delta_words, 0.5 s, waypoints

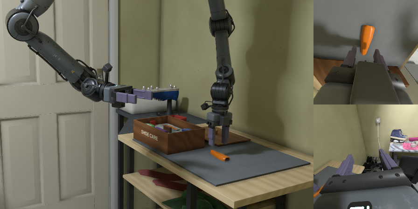R -45 226 1252, 82 0 -57, -57 0 -82, 76. L 260 458 1547, 0 100 0, -89 0 -45, 53. Base. Camera 528, 0 20 98, 100 -2 0

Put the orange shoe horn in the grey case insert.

R right 0 L right 2 down 49 away 2 cw 1
